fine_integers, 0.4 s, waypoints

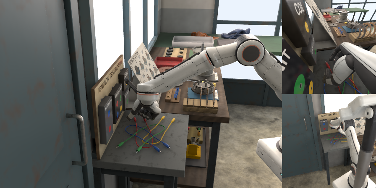R 697 -361 28, 44 -33 -83, -72 -69 -10, 21, tips 24 37 155, 24 96 157, 8 62 106, -14 57 94, -30 55 85. Base. Camera 867 906 724, -14 -90 -41, -99 16 -1
69713,-36111,2779,26397,-11693,8485,2125,2367,3656,15500,2391,9646,15673,835,6175,10574,-1384,5723,9378,-3031,5511,8513,0,0,0

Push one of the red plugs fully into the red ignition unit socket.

70004,-36899,439,26384,-11678,8532,2099,2350,3623,15505,2382,9594,15666,857,6203,10625,-1407,5705,9411,-2996,5512,8494,57,10,-1
